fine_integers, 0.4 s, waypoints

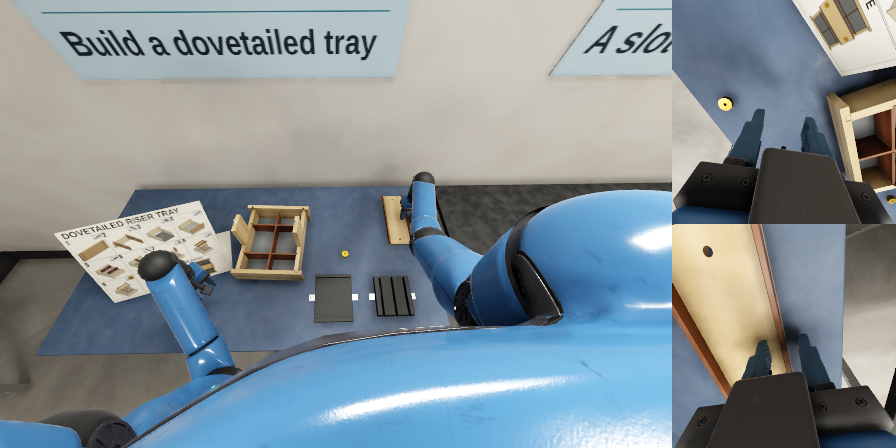R 541 -501 23, 0 0 -100, -30 -96 0, 36. L 427 318 130, 4 1 -100, 62 -78 2, 47. Base. Camera 97 -22 855, 51 -17 -84, -31 -95 0
54143,-50121,2295,-31025,4703,-1,3578,42733,31839,12987,29606,10358,644,4677,0,0,0

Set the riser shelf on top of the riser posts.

54121,-50105,2309,-31031,4704,2,3578,33764,37773,7526,26553,16928,74,4677,-7,4,3
